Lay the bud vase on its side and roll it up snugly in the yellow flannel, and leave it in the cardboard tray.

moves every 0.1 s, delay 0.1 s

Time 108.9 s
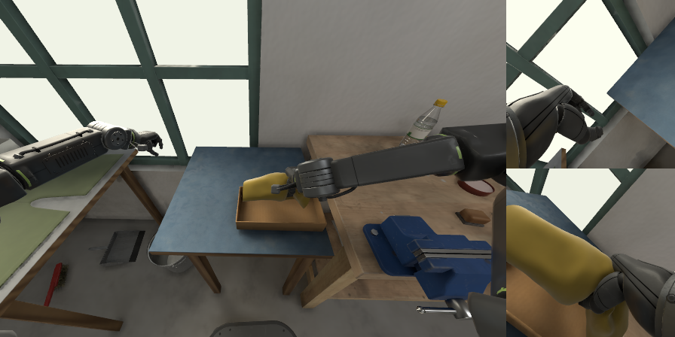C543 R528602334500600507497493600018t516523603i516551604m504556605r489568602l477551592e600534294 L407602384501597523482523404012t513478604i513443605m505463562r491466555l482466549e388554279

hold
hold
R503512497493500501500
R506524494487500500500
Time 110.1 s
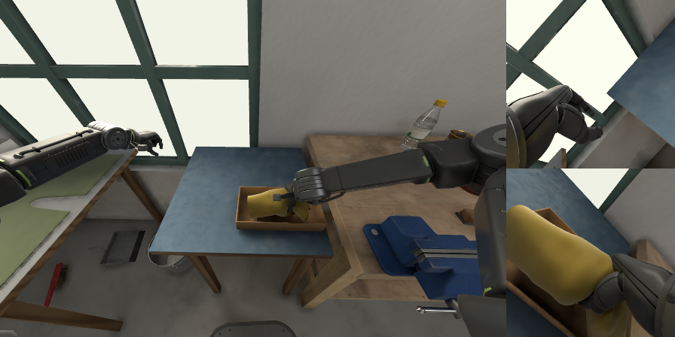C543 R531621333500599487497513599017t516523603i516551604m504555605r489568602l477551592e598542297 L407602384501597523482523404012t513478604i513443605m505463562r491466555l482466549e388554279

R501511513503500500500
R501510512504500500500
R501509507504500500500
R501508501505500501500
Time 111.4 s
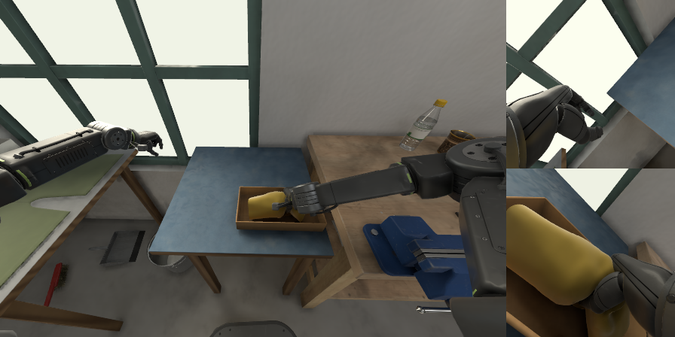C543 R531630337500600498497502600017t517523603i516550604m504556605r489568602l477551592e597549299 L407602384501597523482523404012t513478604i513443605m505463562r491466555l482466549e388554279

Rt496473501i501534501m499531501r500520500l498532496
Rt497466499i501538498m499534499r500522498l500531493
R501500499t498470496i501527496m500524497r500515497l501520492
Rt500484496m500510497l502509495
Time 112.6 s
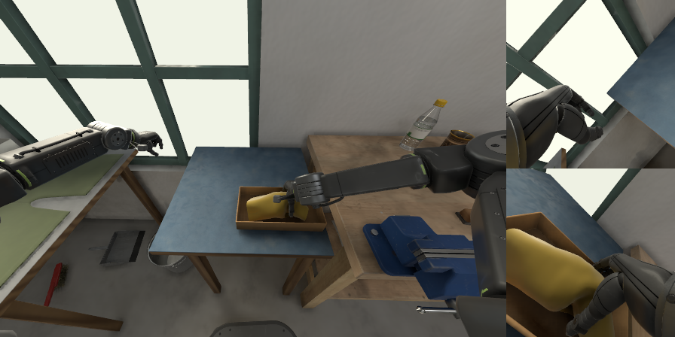C543 R531620337499600498497502600081t513486602i518592603m503593604r489593600l476591583e599545297 L407602384501597523482523404012t513478604i513443605m505463562r491466555l482466549e388554279

R500462501501500499500
R501458503503500499500
R501453505505500500500
R501449508507500500500
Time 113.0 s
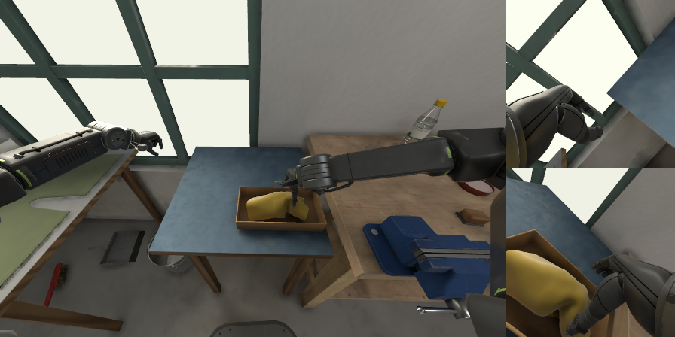C543 R531605338500600501497499600081t513486602i518592603m503593604r489593600l476591583e601537294 L407602384501597523482523404012t513478604i513443605m505463562r491466555l482466549e388554279

R501456507506500500500
R501474504
hold
R501498500
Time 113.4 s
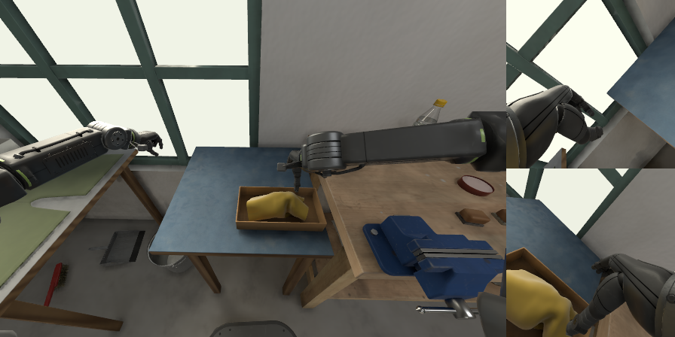C543 R531592341500600507497493600081t513486602i518592603m503593604r489593600l476591583e602531291 L407602384501597523482523404012t513478604i513443605m505463562r491466555l482466549e388554279

hold
hold
hold
hold
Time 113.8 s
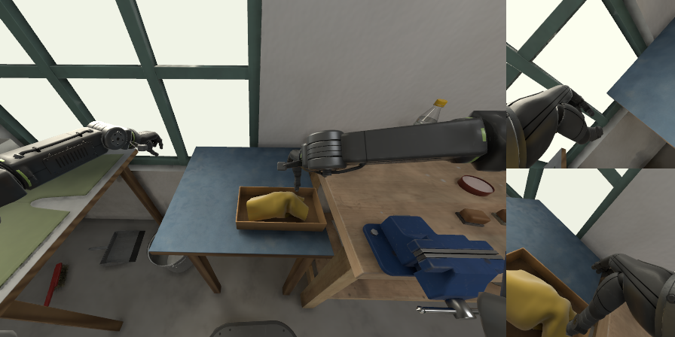C543 R531592341500600507497493600081t513486602i518592603m503593604r489593600l476591583e602531291 L407602384501597523482523404012t513478604i513443605m505463562r491466555l482466549e388554279

hold
hold
hold
hold
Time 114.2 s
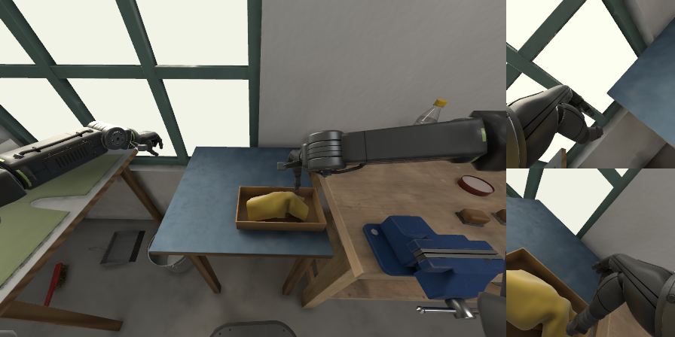C543 R531592341500600507497493600081t513486602i518592603m503593604r489593600l476591583e602531291 L407602384501597523482523404012t513478604i513443605m505463562r491466555l482466549e388554279

done
